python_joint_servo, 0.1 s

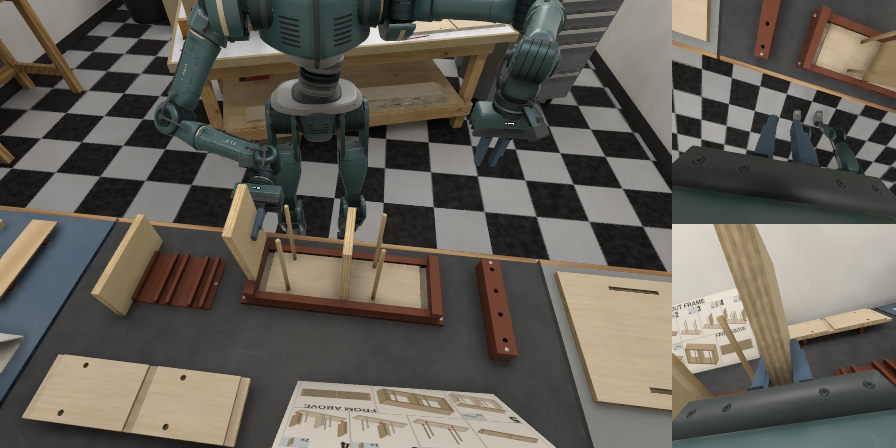R joints 30 35 -63 106 -41 -71 88, 559 -180 193, 97 -20 -11, -20 -98 0, 18. L joints 104 56 -97 88 -82 95 -156, 500 330 321, 0 0 -100, -14 -99 0, 20. Torso joints 481. Base. Camera 1006 -34 803, -60 6 -80, 9 100 1
right.servo_j([0.530, 0.605, -1.096, 1.851, -0.712, -1.238, 1.537])
right.gripper.move(0.018)
left.servo_j([1.822, 0.969, -1.699, 1.538, -1.434, 1.654, -2.715])
left.gripper.move(0.020)
torso.move(0.481)
base.move(0.000, 0.000, 0.000)

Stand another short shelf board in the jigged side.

right.servo_j([0.522, 0.564, -1.127, 1.793, -0.811, -1.232, 1.593])
right.gripper.move(0.000)
left.servo_j([1.822, 0.970, -1.699, 1.540, -1.434, 1.653, -2.714])
